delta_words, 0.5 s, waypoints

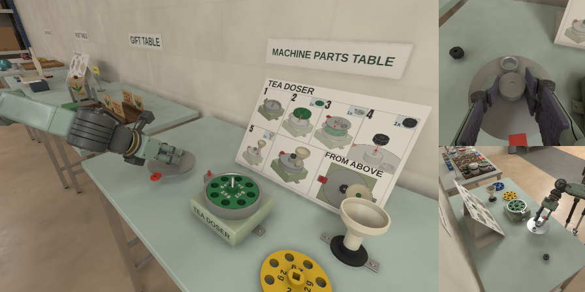R -151 330 543, 38 62 68, 87 0 -48, 39. Camera 425, -1 49 87, 100 1 0

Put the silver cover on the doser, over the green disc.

R right 47 up 38 near 32 cw 35 close 12
